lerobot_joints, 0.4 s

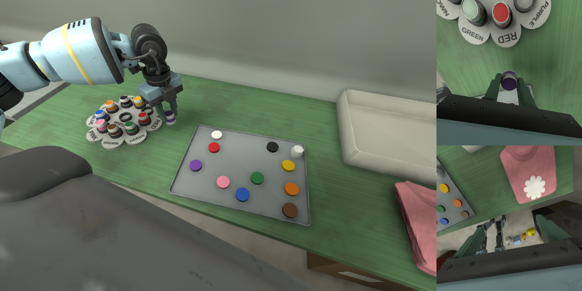R joints 146 65 -98 121 -69 100 -123, 394 -303 1083, 0 0 -100, 0 -100 0, 110. L joints 115 62 -90 103 -90 90 -67, 496 353 938, 0 0 -100, 95 -30 0, 33. Torso joints 416. Base. Head 25 52. Camera 177 32 1317, 56 26 -78, 42 -91 0
{"right_j1.pos": 145.9, "right_j2.pos": 65.0, "right_j3.pos": -98.4, "right_j4.pos": 121.5, "right_j5.pos": -69.1, "right_j6.pos": 99.6, "right_j7.pos": -122.7, "right_grip.pos": 100, "left_j1.pos": 115.4, "left_j2.pos": 61.9, "left_j3.pos": -90.2, "left_j4.pos": 102.7, "left_j5.pos": -90.1, "left_j6.pos": 89.7, "left_j7.pos": -66.8, "left_grip.pos": 30, "t1.pos": 416.4, "forward.pos": 0.0, "left.pos": 0.0, "turn_left.pos": 0.0, "pan.pos": 24.9, "tilt.pos": 51.7}

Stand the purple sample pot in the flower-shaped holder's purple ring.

{"right_j1.pos": 145.8, "right_j2.pos": 65.0, "right_j3.pos": -98.4, "right_j4.pos": 121.4, "right_j5.pos": -69.1, "right_j6.pos": 99.6, "right_j7.pos": -122.8, "right_grip.pos": 100, "left_j1.pos": 115.5, "left_j2.pos": 64.9, "left_j3.pos": -89.2, "left_j4.pos": 88.3, "left_j5.pos": -90.3, "left_j6.pos": 90.9, "left_j7.pos": -84.1, "left_grip.pos": 25, "t1.pos": 416.5, "forward.pos": 0.0, "left.pos": 0.0, "turn_left.pos": 0.0, "pan.pos": 24.9, "tilt.pos": 51.7}
